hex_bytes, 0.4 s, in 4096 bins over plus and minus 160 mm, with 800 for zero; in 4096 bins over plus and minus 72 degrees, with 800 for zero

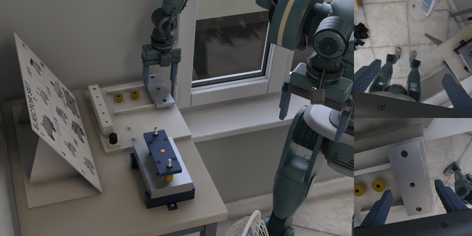R -12 1100 1467, -4 100 -2, 95 5 32, 76. L 304 782 909, 0 100 0, -85 0 53, 110. Base. Camera 1171, 3 65 76, 100 -4 0

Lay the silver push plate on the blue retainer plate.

7F27DE8767CF8147FF4F6800800800800800800000800800800
